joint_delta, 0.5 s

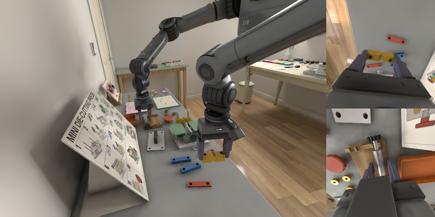R joints 77 18 -118 60 -56 5 46, 557 -186 29, 0 1 -100, 100 0 0, 40. L joints 82 45 -116 111 -62 -16 53, 385 230 88, 1 0 -100, 98 -18 1, 73. Torso joints 595. Base. Camera 606 572 439, -18 -89 -42, -97 23 -7

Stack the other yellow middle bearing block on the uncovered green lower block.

R499499500499502500500500 L526316562496409542779489 T501 B500500500
